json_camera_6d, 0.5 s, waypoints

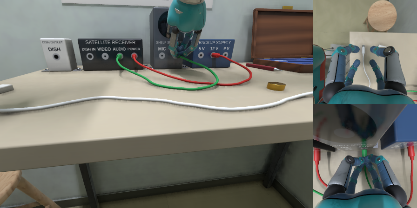R 61 -143 385, -5 52 85, 76 57 -31, 0, tips 0 -4 120, 6 0 120, 0 8 123, -9 0 123. L -213 -88 110, -45 84 29, -74 -54 41, 38, tips 0 26 123, 26 0 123, 0 -26 123, -26 0 123. Base. Head -3 23. Camera 71, 0 -92 -39
{"right": {"position": [0.061, -0.143, 0.385], "rotation": [0.644, -0.634, 0.428, 0.763, 0.569, -0.306], "gripper": 0.000, "thumb": [0.000, -0.004, 0.120], "index": [0.006, 0.000, 0.120], "middle": [0.000, 0.008, 0.123], "ring": [-0.009, 0.000, 0.123]}, "left": {"position": [-0.213, -0.088, 0.110], "rotation": [-0.504, 0.032, -0.863, -0.736, -0.538, 0.410], "gripper": 0.038, "thumb": [0.000, 0.026, 0.123], "index": [0.026, 0.000, 0.123], "middle": [0.000, -0.026, 0.123], "ring": [-0.026, 0.000, 0.123]}, "base": [0.000, 0.000, 0.000], "head": [-0.051, 0.399]}

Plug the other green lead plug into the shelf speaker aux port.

{"right": {"position": [0.061, -0.147, 0.395], "rotation": [0.645, -0.634, 0.426, 0.762, 0.576, -0.298], "gripper": 0.000, "thumb": [0.000, 0.018, 0.101], "index": [-0.027, 0.000, 0.088], "middle": [0.000, -0.028, 0.086], "ring": [0.028, 0.000, 0.086]}, "left": {"position": [-0.214, -0.088, 0.111], "rotation": [-0.504, 0.031, -0.863, -0.736, -0.538, 0.411], "gripper": 0.038, "thumb": [0.000, 0.025, 0.123], "index": [0.026, 0.000, 0.123], "middle": [0.000, -0.026, 0.124], "ring": [-0.025, 0.000, 0.123]}, "base": [0.000, 0.000, 0.000], "head": [-0.052, 0.399]}
